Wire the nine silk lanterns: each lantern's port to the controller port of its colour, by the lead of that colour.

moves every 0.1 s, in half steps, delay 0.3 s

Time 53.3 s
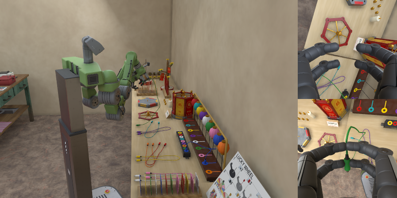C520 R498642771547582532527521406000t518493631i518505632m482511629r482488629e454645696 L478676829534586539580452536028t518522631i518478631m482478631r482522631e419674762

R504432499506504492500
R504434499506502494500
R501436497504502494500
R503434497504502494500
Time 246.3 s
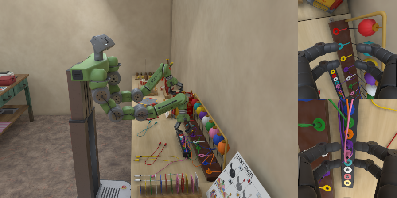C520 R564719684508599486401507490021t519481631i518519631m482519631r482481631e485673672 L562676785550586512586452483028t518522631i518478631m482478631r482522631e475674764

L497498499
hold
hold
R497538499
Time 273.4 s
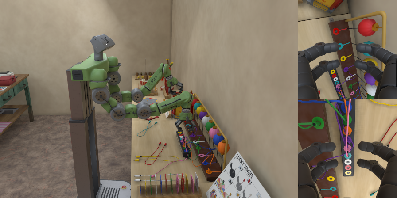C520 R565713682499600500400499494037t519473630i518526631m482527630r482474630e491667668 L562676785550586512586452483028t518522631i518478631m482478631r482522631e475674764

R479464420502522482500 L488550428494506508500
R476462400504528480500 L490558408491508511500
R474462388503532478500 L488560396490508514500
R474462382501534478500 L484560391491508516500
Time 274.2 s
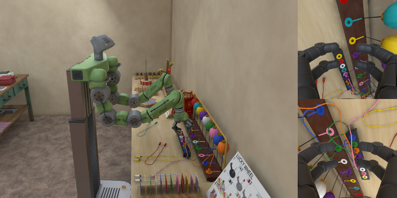C520 R559699650525597499407524528037t519473630i518526631m482527630r482474630e477676654 L558696755539592501590462480028t518522631i518478631m482478631r482522631e470682755

R472456389499534477500 L456554397497510516500
R473454397497532478500 L449554399497510516500
R476450411495530480500 L442556404500510517500
R483448438497522486500 L435558410500508517500
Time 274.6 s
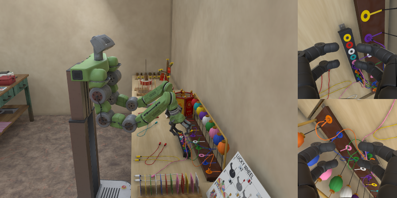C520 R554690625539592492422538550037t519473630i518526631m482527630r482474630e471680645 L551709731528596496593472474028t518522631i518478631m482478631r482522631e468686748

R489450468498512494500 L437554420501508515500
R494466487499504498500 L458532453
L485510486499502504500
R499498503
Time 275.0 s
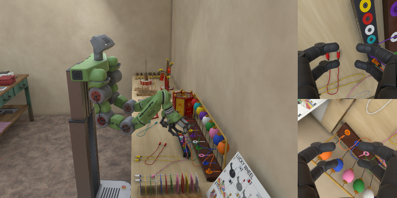C520 R550679607548586482439548563037t519473630i518526631m482527630r482474630e469681639 L539721710516599495593484468028t518522631i518478631m482478631r482522631e464689741

hold
L499498503
hold
R497498503 L499498503
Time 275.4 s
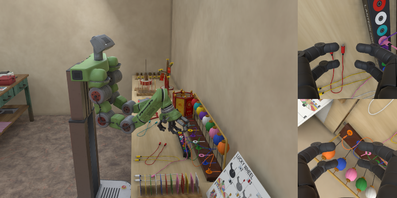C520 R550677606548586482439548563037t519473630i518526631m482527630r482474630e470678637 L535724706513599495593486467028t518522631i518478631m482478631r482522631e462691740

R498496505 L499498504
hold
hold
hold
B501497496
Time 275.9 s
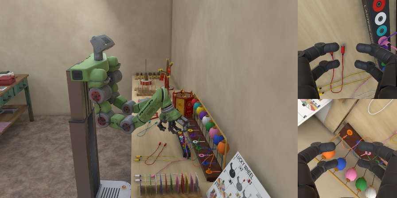C520 R550676607548586482439548563037t519473630i518526631m482527630r482474630e470678638 L535724706513599495593486467028t518522631i518478631m482478631r482522631e462691740

B504488486
B509475472
R499504492500500500500 B512462459
B515451448
B516445440
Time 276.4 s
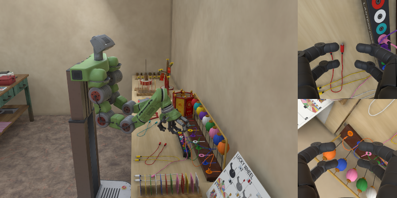C520 R549676604548585480440548564037t519473630i518526631m482527630r482474630e469678635 L536724703513599494593486465028t518522631i518478631m482478631r482522631e463691737

B516443437
B516444439
B515449445
B512458454
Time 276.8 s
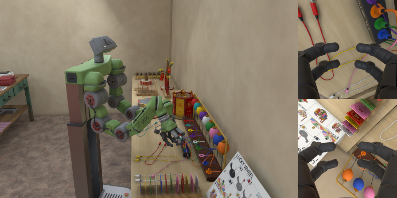C520 R537677563545586474450548572037t519473630i518526631m482527630r482474630e462678607 L538724664511599492587487452028t518522631i518478631m482478631r482522631e471691708

L501500508 B509469465
B506482479
R501494510
hold
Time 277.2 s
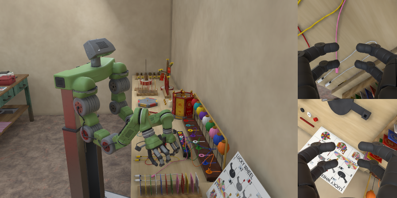C520 R515677520540586467463548580037t519473630i518526631m482527630r482474630e449678577 L533724620510599491578487438028t518522631i518478631m482478631r482522631e474691676

hold
hold
hold
hold
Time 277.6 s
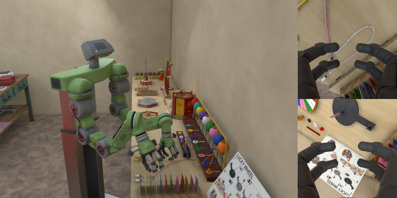C520 R509676513539585465466548581037t519473630i518526631m482527630r482474630e445678571 L531724611510599491575486435028t518522631i518478631m482478631r482522631e475691669

hold
hold
hold
hold
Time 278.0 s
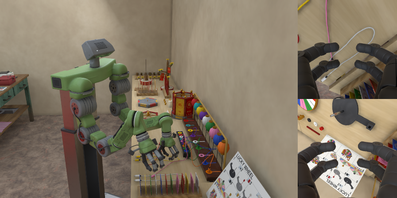C520 R510677513539586465466548581037t519473630i518526631m482527630r482474630e445678571 L531724611510599490575486436028t518522631i518478631m482478631r482522631e475691669

L484512497501500502500
L467526490504500505500
L446538485507502508500
L432542481510502509500
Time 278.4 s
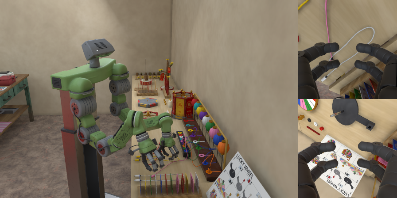C520 R510676513539585465466548581037t519473630i518526631m482527630r482474630e445678571 L531724611510599490575486436028t518522631i518478631m482478631r482522631e475691669

L430544480509502508500
L437542482507500508500
L456538488506500506500
L475530494
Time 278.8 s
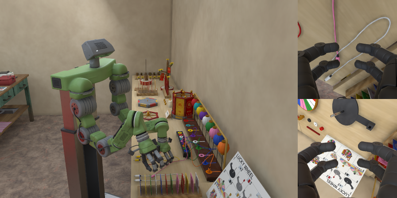C520 R510677513539586465466548581037t519473630i518526631m482527630r482474630e445678571 L521732608504600495575493435028t518522631i518478631m482478631r482522631e471693668

L489516499501500502500
hold
hold
hold
